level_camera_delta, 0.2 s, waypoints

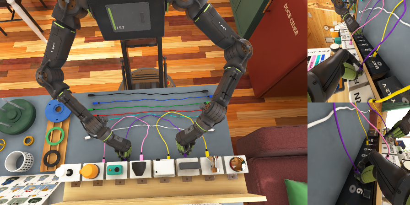R -180 946 92, 4 69 -72, 100 0 5, 1, tips 13 35 124, 17 57 126, 6 45 63, -10 43 56, -22 42 51. L 95 837 104, 3 72 -69, 100 -1 3, 1, tips 15 -36 124, 16 -59 125, 7 -44 63, -10 -43 56, -22 -42 51. Base. Camera 988, -4 93 37, 100 4 0

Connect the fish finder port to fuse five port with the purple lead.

R500500499500500500499t503523491i503477490m500500501r500500500l501500501 L501500498500500500499t502478491i504522490m500500500r500500500l500500499 B500500500
